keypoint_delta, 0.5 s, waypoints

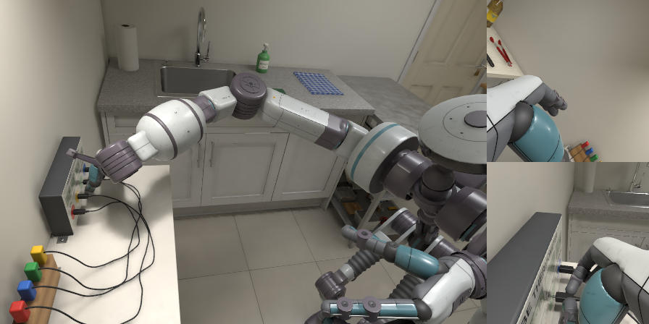R -370 658 685, -48 88 -3, -8 -1 100, 0, tips 24 43 133, 27 70 136, 9 56 79. L 197 359 250, -88 21 42, 42 -5 91, 119, tips 21 14 152, 30 -130 154, 6 -130 154. Base. Camera 1612, 9 60 80, 99 -14 0

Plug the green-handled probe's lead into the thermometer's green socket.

R499501499500499496499499505t501495500i500504499m500500500 L499501500 B500500500
